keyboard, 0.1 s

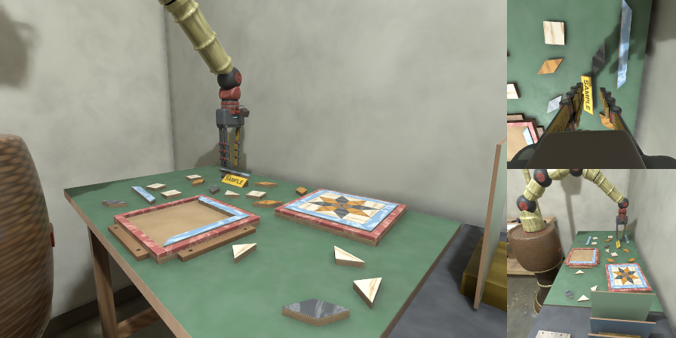R -80 160 929, 0 100 -1, 73 1 68, 34. Camera 1059, 0 20 98, 100 0 0

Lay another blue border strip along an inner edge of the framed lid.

> d1 f8 w25
